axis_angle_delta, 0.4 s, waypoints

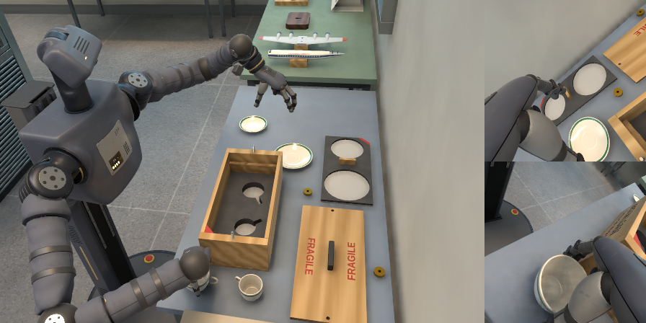R 396 -179 48, 0 0 -100, -47 88 0, 92, tips 15 -7 124, 24 100 125, 6 101 125, -10 40 66, -21 39 60. L 506 342 298, 0 0 -100, -100 0 0, 96, tips 15 12 123, 23 -106 124, 6 -106 125, -10 -40 67, -21 -39 60. Base. Camera 788 -762 1054, -26 71 -66, 95 29 -7

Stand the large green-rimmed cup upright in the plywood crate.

right position: 0.0 0.0 0.0; rotation: -0.11 0.37 -0.92 0.6; gripper: 7.4; thumb: 0.0 1.0 0.0; index: 0.0 -1.0 0.0; middle: 0.0 -0.9 -0.1; ring: 0.0 0.0 0.0; little: 0.1 0.0 0.0
left position: 0.0 0.0 0.0; thumb: 0.0 0.0 0.0; index: 0.0 0.0 0.0; middle: 0.0 0.0 0.0; ring: 0.0 0.1 0.1; little: 0.0 0.0 0.0
